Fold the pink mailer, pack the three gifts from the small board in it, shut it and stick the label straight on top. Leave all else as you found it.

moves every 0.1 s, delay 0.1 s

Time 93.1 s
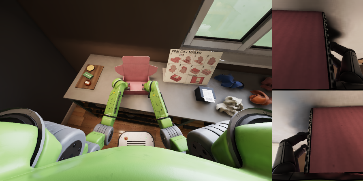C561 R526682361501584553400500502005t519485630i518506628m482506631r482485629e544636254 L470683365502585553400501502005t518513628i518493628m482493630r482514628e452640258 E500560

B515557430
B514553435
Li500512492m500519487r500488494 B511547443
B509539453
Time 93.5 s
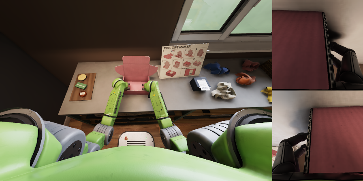C561 R526682361501585553400500502005t518485630i518506628m482506631r482485629e547636254 L471683365502585553400501502005t518513628i518493628m482493630r482514628e454640256 E500560

B506528466
R505500498 B503516480
hold
hold
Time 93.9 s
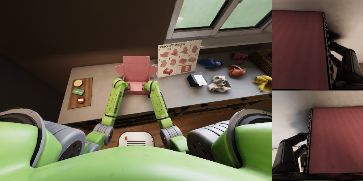C561 R527682361501585553400500503005t518485630i518506628m482506631r482485629e546636253 L471683364502585552400501502005t518513628i518493628m482493630r482514628e454640257 E500560

hold
hold
hold
R499500502500500500500i499493494m499488492r499506497 L497500499500500500500t500494497i500510493m500516489r500490494
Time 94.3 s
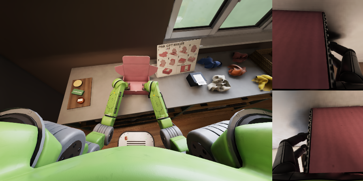C561 R525682361501585553400499502005t518485630i518506628m482506631r482485629e544636253 L470683364501585553400500502005t518513628i518493628m482493630r482514628e451640257 E500560

R501501505499500500500t500502499i500497498m500495497r500503499 L497500499t500497499i500505498m500507496r500495498
R502500505499500499500t500499500i500501500m500500501r500500501 L497500499499499500500t500501500i500500501m500499500r500499500
R503500504499500499500m500501500r500499500 L497499499i500499500r500501500
R503500502498499500500t500498500i500502500m500501500r500498500 L497499499499500500500t500502500i500499500m500498500r500502500
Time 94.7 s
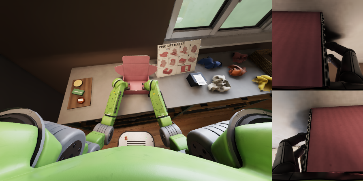C561 R526683363501585552400500502008t518484630i518508629m482508631r482485630e544636256 L470683364501586552400500501008t518514628i518491629m482491630r482514628e452640257 E500560

R502495500497499500500t500497500i500502500m500501500r500497500 L498495499497500500500t500503500i500499499m500498500r500503500
R501477499492500500500t500495500i500504500m500503499r500495500 L498477499492500500500t500505500i500496499m500496499r500505500
R501459498486501500500t500492500i500514500m500514498r500490500 L499459498486500500500t500508501i500488500m500486499r500509501
R501455494482500500500t500495501i500516501m500517498r500493501 L500455494483500500500t500506502i500486501m500485499r500507502
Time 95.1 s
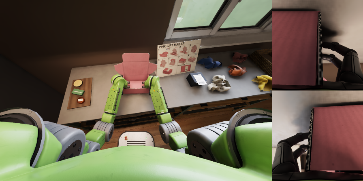C561 R526674363501591542400500501019t518479630i518513629m482513631r482480629e542632262 L469674364501591542400501501018t518519629i518485629m482486630r482519628e453637264 E500560

R500460490481500500500t500498500i500511501m500513499r500496501 L500459490481500500500m500490501r500504502
R503466486481500500500i500504501m500504500r500501501 L496466486481500500500i500496501m500497500r500500501
R507471482481500500500i500500501 L491471482481500500500i500501501m500501501
R514477477481500500500 L484476478481500501500
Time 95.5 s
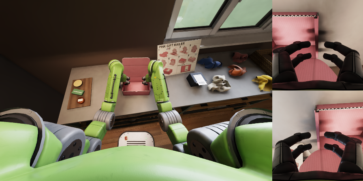C561 R528660356501599517400501501031t518477630i518524630m482525630r482476631e541621273 L467660357501599517400501501032t518523630i518476630m482476630r482523630e454626275 E500560

R519481475483500500500m500498500 L480480476483500501500
R513489483489500500500 L485488483489500500500r500500501
R505496492 L494495493
R501499498498501500500m500500501
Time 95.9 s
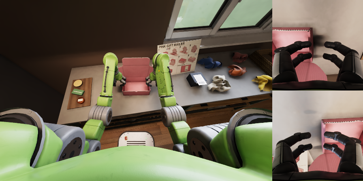C561 R533655349500600501400500501031t518477630i518524631m482523630r482477631e543614275 L462655350501600501400501501030t518523630i518477630m482477631r482523631e452618278 E500560

hold
hold
hold
hold
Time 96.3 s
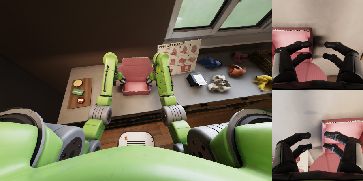C561 R533655349500600500400500501031t518477630i518523631m482523631r482477631e543613275 L462655350500600500400500501030t518523630i518477630m482477631r482523631e452618277 E500560

L500499497
R500499498 L500499496
L500499497
hold
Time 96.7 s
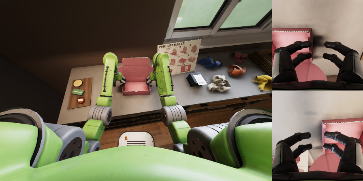C561 R533654349500600500400500501031t518477630i518523631m482523631r482477631e543613275 L462655349500600500400500501030t518523630i518477630m482477631r482523631e452618277 E500560

hold
Lr500501500
Lt500506506i500494506m500494506r500506506
Lt500518514i500478515m500479515r500522515
Lt500537516i500461516m500461516r500539516
Lt500538510i500457509m500457509r500543509
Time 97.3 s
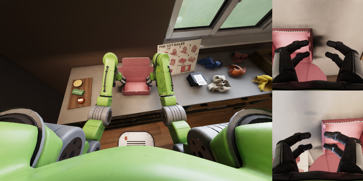C561 R533654349500600500400500501031t518477630i518523631m482523631r482477631e543613275 L462655349500600500400500501070t518542644i518456645m482456645r482544645e452618277 E500560

Lt500527503
L500499499t500517499i500485499m500485498r500514498
Lr500504499
hold
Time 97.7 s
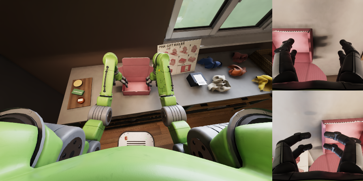C561 R533654349500600500400500501031t518477630i518523631m482523631r482477631e543613275 L462655349500600500400500501126t518573647i518426647m482427647r482573647e452618277 E500560

Rt501500501
Rt501495507i500505506m500506506r500494506
Rt500480515i500521515m500521515r500478515
Rt500465516i500539516m500539516r500461516
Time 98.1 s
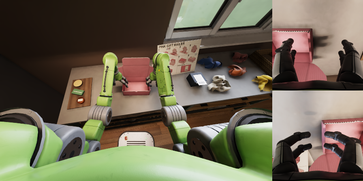C561 R533654349500600500400500501045t519470638i518530638m482530638r482470638e543613275 L462655349500600500400500501126t518574647i518426647m482426646r482574646e452618277 E500560

Rt500458509i500543509m500543509r500457509
hold
Rt500483498i500515498m500514498r500485498
Rt500494499r500495499
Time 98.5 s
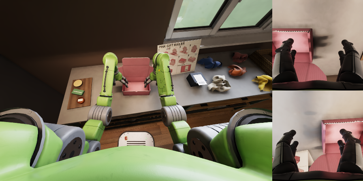C561 R533654349500600500400500501126t519428647i518572647m482573647r482428647e543613275 L462655349500600500400500501126t518574647i518426647m482426646r482574646e452618277 E500560

hold
Rt500505500i500497500m500497500r500503500 L496500501t500497500i500503500m500503500r500497500e499498501
Rt500512500i500491500m500492500r500510500 L476503511505496501500t500491500i500509500m500509500r500491500e493502500
Rt500512500i500487500m500488500r500512500 L455506522511492501500t500488500i500511500m500512500r500488500
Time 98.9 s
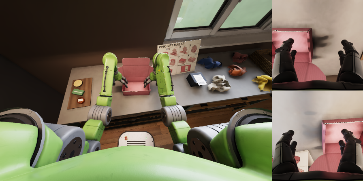C561 R533655349500600500400500501122t519432647i518570647m482570647r482430647e542614275 L457655352500600503400500499125t518570647i518430647m482430647r482570647e451618277 E500560

Rt500510500i500488500m500489500r500511500 L444508526514491501500t500489500i500510500m500512500r500489500
Rt500506500i500488500m500489500r500511500 L441507525515491502500t500492500i500509500m500505500r500496500
Rt500505500i500488500m500489500r500512500 L440506521515491503500t500495500i500503500m500505500r500496500
Rt500504500i500488500m500489500r500512500 L440505516515491503500i500503500r500497500
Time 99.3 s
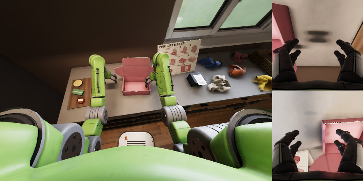C561 R533654349500600500400500501098t519442647i518556647m482557647r482443647e543613275 L436658362497598520401500487102t518559647i518441647m482440647r482561647e446623278 E500560

Rt500505500i500488500m500489500r500512500 L440504511512492502500t500502500
Rt500507500i500488500m500489500r500512500 L440503507508494501500t500500499r500498500
Rt500508500i500488500m500488500r500512500 L439503505504495501500t500495501i500510501m500511501r500489501
R500500499t500509500i500488500m500488500r500512500 L438504505502496501500t500499500i500501500m500501500r500499500
